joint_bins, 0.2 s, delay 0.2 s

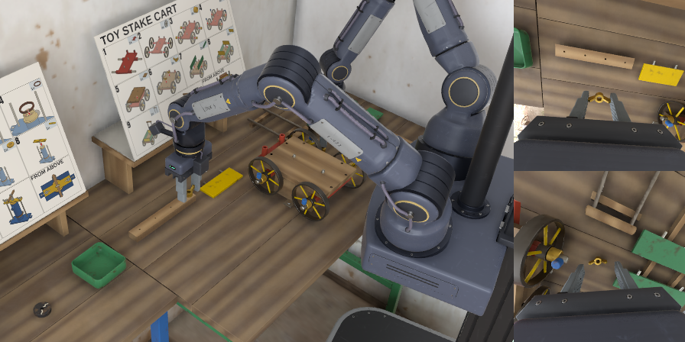R joints 6 43 1 117 -50 27 26, 399 -215 850, 0 0 -100, 26 -97 0, 56. L joints 2 49 -1 80 -25 52 6, 560 232 914, 1 0 -100, -13 -99 0, 39. Torso joints 575. Base. Camera -66 1248 1967, 32 -70 -64, -89 -45 6

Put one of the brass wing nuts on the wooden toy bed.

128 128 128 128 128 128 128 130 110 120 129 144 128 127 146 1 128 128 128 128
